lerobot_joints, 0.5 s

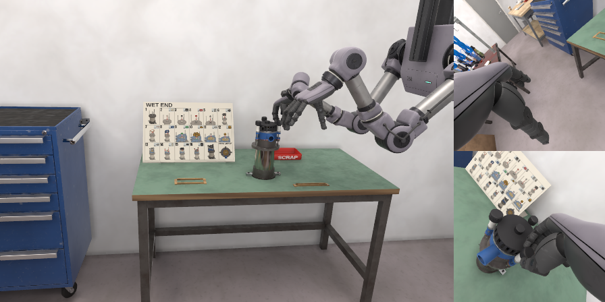R joints 24 -7 96 -40 -100 51, 531 -322 288, 0 0 -100, 43 -90 0, 19, tips 15 30 124, 22 64 125, 5 65 125, -12 43 56, -28 39 51. L joints 39 3 105 3 -107 1, 590 285 412, 0 0 -100, -100 0 0, 96, tips 15 12 123, 26 -105 124, 5 -106 125, -16 -106 122, -40 -102 103. Torso joints 518. Base. Camera 900 1314 653, -7 -95 -30, -100 6 4
{"right_j1.pos": 24.5, "right_j2.pos": -6.8, "right_j3.pos": 96.1, "right_j4.pos": -40.5, "right_j5.pos": -100.2, "right_j6.pos": 51.5, "right_grip.pos": 20, "right_thumb_x.pos": 14.6, "right_thumb_y.pos": 30.0, "right_thumb_z.pos": 123.9, "right_index_x.pos": 22.0, "right_index_y.pos": 63.7, "right_index_z.pos": 124.9, "right_middle_x.pos": 5.0, "right_middle_y.pos": 64.5, "right_middle_z.pos": 125.2, "right_ring_x.pos": -11.8, "right_ring_y.pos": 42.6, "right_ring_z.pos": 55.7, "right_little_x.pos": -27.6, "right_little_y.pos": 39.3, "right_little_z.pos": 51.3, "left_j1.pos": 39.2, "left_j2.pos": 2.8, "left_j3.pos": 105.3, "left_j4.pos": 3.0, "left_j5.pos": -107.5, "left_j6.pos": 0.8, "left_grip.pos": 100, "left_thumb_x.pos": 15.0, "left_thumb_y.pos": 12.0, "left_thumb_z.pos": 123.1, "left_index_x.pos": 25.9, "left_index_y.pos": -105.5, "left_index_z.pos": 124.4, "left_middle_x.pos": 5.0, "left_middle_y.pos": -106.2, "left_middle_z.pos": 125.3, "left_ring_x.pos": -16.1, "left_ring_y.pos": -106.3, "left_ring_z.pos": 121.7, "left_little_x.pos": -39.7, "left_little_y.pos": -102.0, "left_little_z.pos": 103.2, "t1.pos": 518.1, "forward.pos": 0.0, "left.pos": 0.0, "turn_left.pos": 0.0}

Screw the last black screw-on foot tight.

{"right_j1.pos": 21.1, "right_j2.pos": -4.3, "right_j3.pos": 103.3, "right_j4.pos": -30.4, "right_j5.pos": -95.8, "right_j6.pos": 36.0, "right_grip.pos": 22, "right_thumb_x.pos": 14.7, "right_thumb_y.pos": 28.9, "right_thumb_z.pos": 123.9, "right_index_x.pos": 22.0, "right_index_y.pos": 64.7, "right_index_z.pos": 124.9, "right_middle_x.pos": 5.0, "right_middle_y.pos": 65.5, "right_middle_z.pos": 125.2, "right_ring_x.pos": -11.6, "right_ring_y.pos": 42.3, "right_ring_z.pos": 56.1, "right_little_x.pos": -27.6, "right_little_y.pos": 39.4, "right_little_z.pos": 51.3, "left_j1.pos": 39.2, "left_j2.pos": 2.8, "left_j3.pos": 105.3, "left_j4.pos": 3.0, "left_j5.pos": -107.5, "left_j6.pos": 0.8, "left_grip.pos": 100, "left_thumb_x.pos": 15.0, "left_thumb_y.pos": 12.0, "left_thumb_z.pos": 123.1, "left_index_x.pos": 25.9, "left_index_y.pos": -105.4, "left_index_z.pos": 124.4, "left_middle_x.pos": 5.0, "left_middle_y.pos": -106.2, "left_middle_z.pos": 125.3, "left_ring_x.pos": -16.1, "left_ring_y.pos": -106.3, "left_ring_z.pos": 121.7, "left_little_x.pos": -39.7, "left_little_y.pos": -102.0, "left_little_z.pos": 103.2, "t1.pos": 518.1, "forward.pos": 0.0, "left.pos": 0.1, "turn_left.pos": 0.0}
